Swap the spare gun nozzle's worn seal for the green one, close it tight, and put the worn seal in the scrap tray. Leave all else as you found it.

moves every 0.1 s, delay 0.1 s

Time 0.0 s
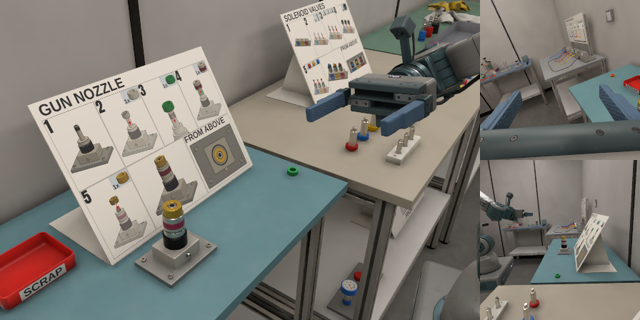C530 R533560378423507437439520577110e622510355

hold
R492502502501500499500
R480505505502500497460
R467509508504500494460
R457512510507501492476
R451513512509501489500
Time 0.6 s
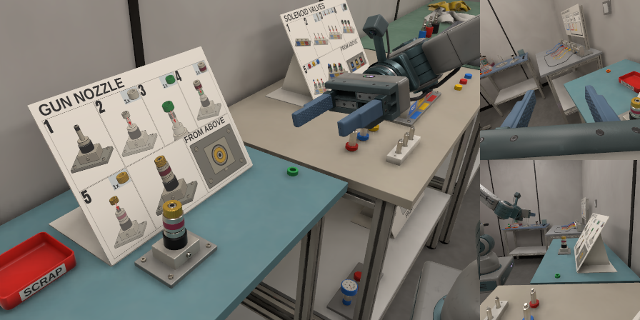C530 R520563382424517438441520578056e612508360

R449514512511501487500
R452515512512501486500
R457514511512501486500
R461513511512502486500
R463512511512502485500
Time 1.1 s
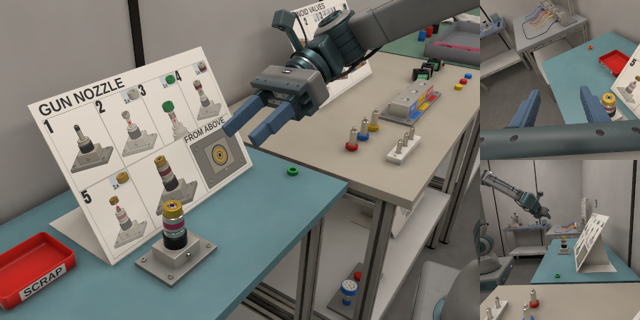C530 R495571389432549445446518582056e593507366

R466511510512501485500
R469512509512501486500
R472512508512501486500
R474512508512502485500
R475514507513501485500
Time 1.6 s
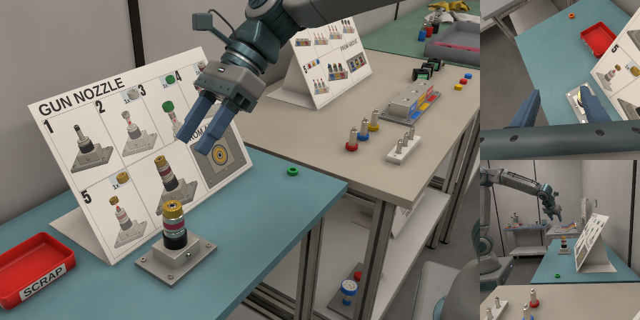C530 R479578394450577460453515587056e577509369

R477515506513501486500
R480516505512501486500
R484518503512501486500
R491522501512501486500
R499523499512501485500
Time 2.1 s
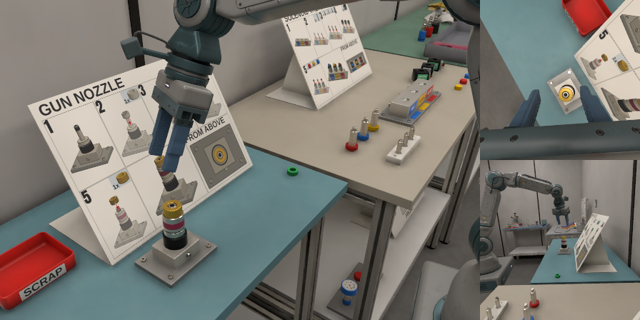C530 R469589397477596482458507590056e560514368

R505523498512501485500
R507523497511500486500
R505519498510500488500
R500513501508501491500
R498507501505501495500
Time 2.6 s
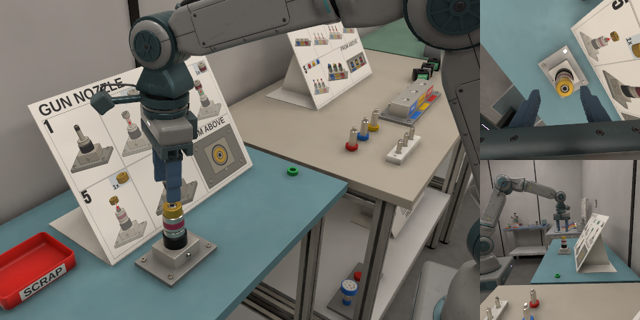C530 R471599396499600500460500591056e551518363

hold
hold
hold
R501501501
R502506503
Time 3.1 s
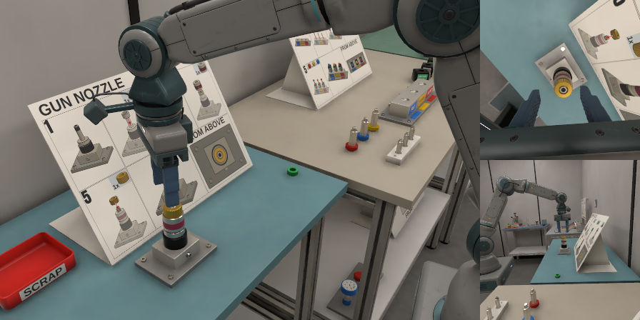C530 R471599397500600501460499591056e550518363

R504512506500500500488
R503516506
R502517504
R501515501
R501512500
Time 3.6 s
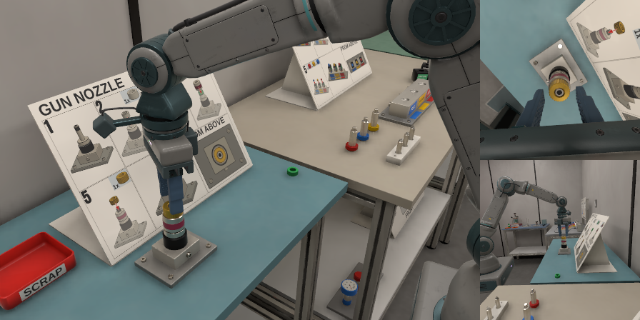C530 R472607399500600500460499591044e548519364

R501507500
R500504500
hold
hold
R500500500500500500460
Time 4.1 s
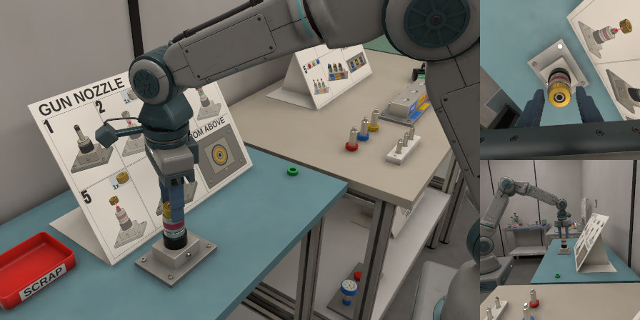C530 R472609399500600500460499591044e548520364

R500500500500500500460
R500500500500500500464
hold
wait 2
R500499501500477500500
R500499500500454500500
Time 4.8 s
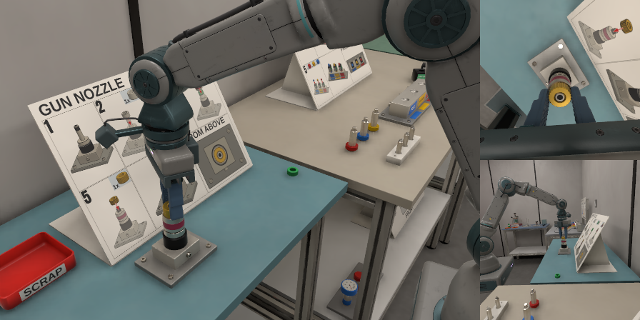C530 R472609399500600500439500579031e548519365

R500499500500447500500
R500499500500447500500
R500499500500446500500
R500500500501446500500
R500500500501446500500
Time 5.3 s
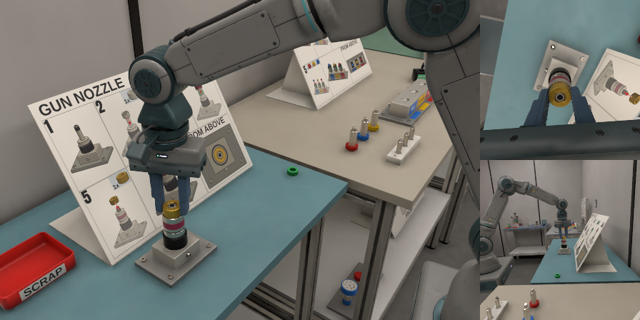C530 R472609399500600500400500500031e549519370

R500500500500446500500
R500500500500446500500
R500500500500446500500
R501500500500447500500
R501500500500447500500
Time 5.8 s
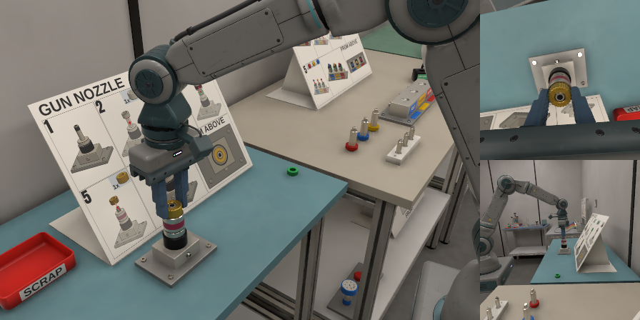C530 R472609399500600500456500410031e551519375

R501500500500446500500
R501500500501446500500
R501500500501446501500
R501500500500446501500
R501500501501446500500
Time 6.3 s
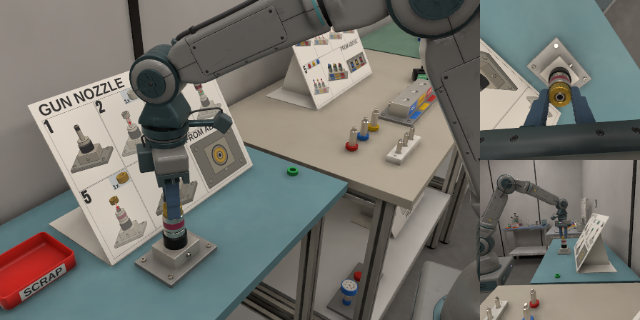C530 R472609398500600499546500411030e552519380

R501500501501446500500
R501500501501446500500
R501500501501447500500
R501500501500447501500
R501500501500446501500
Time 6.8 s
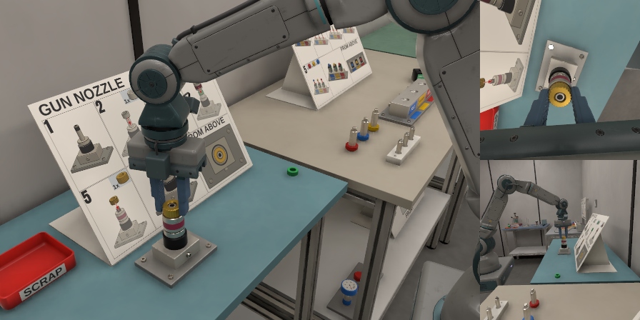C530 R472609398500600500600500492030e553520385

R501500500500446501500e502501507
R500500500501446501500
R500500500500446501500
R500500501500450500500
R500500501500469500500
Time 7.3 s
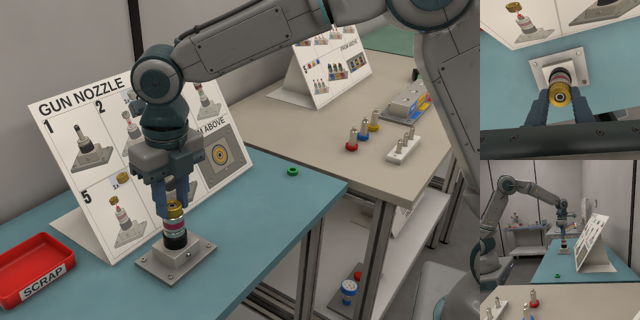C530 R472609399500600500560500580030e554521391

hold
hold
R500500500500500500500
R500500500500500500514
R500500500500500500510
hold
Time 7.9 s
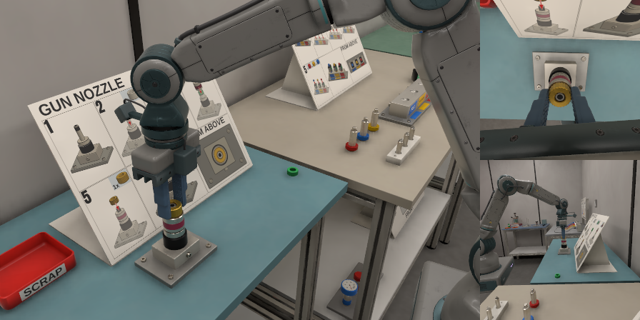C530 R472609399500600500553500585044e554521391

hold
R500500500500504500500
R500500500500523500500
R500500500500544500500
R500499500500553500500
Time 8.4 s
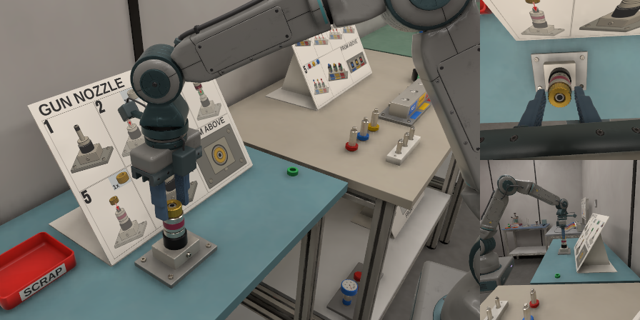C530 R472609399500600500578500562040e554521389

R500499500500555500500
R500500500500555500500
R500500500499555500500
R500500500499555500500
R500500500500554500500
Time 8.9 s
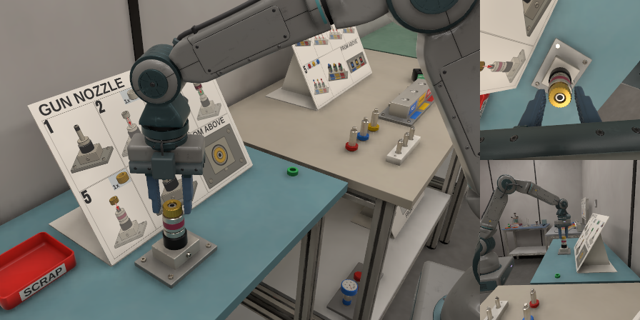C530 R472609399500600500596500474040e553519383

R500500500500554499500
R501500500500555499500
R500500500500555500500
R500500500500555500500
R500500500499555500500
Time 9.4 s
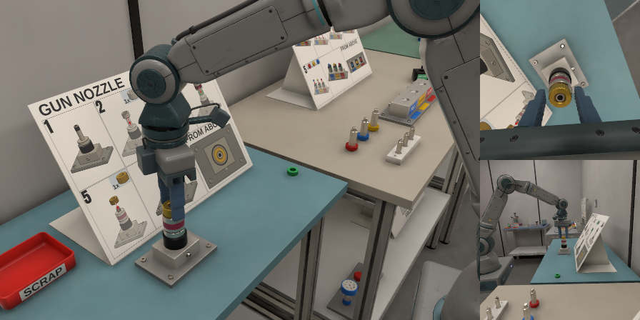C530 R472609399500600500526500404040e552519377

R500500500499555500500
R500499500500555500500
R500499500500554500500
R500500500499554500500
R500500501499555500500
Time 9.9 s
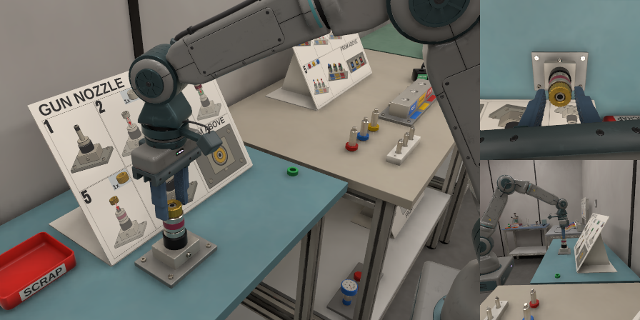C530 R472609399500600500423500436040e550519372

R500500500500555500500
R501500500500555499500
R501500500499555500500
R500500501499555500500
R500500500500555500500
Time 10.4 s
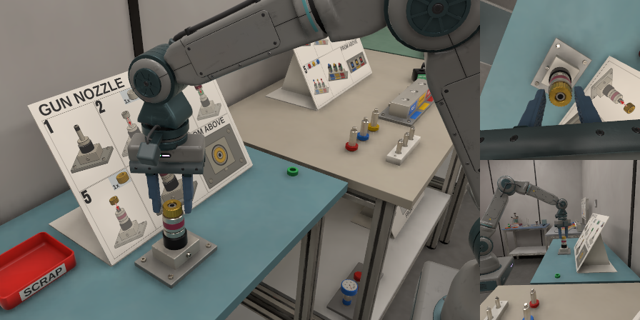C530 R472609399500600500406500535040e549519367

R499500500500555500500
R500500500500554500500
R500500500500551500500
R500500500500532500500
hold
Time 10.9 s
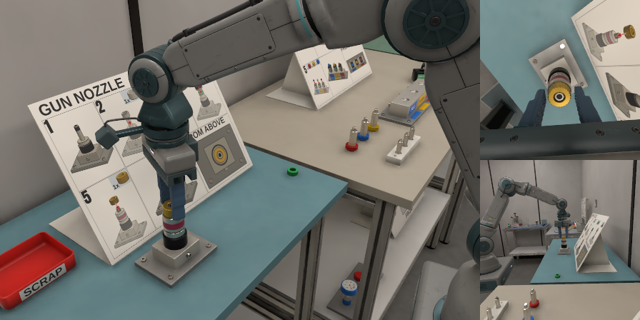C530 R472609399500600500466500594040e547520363

R500500501500501500500
R500500500500500500460
hold
hold
hold
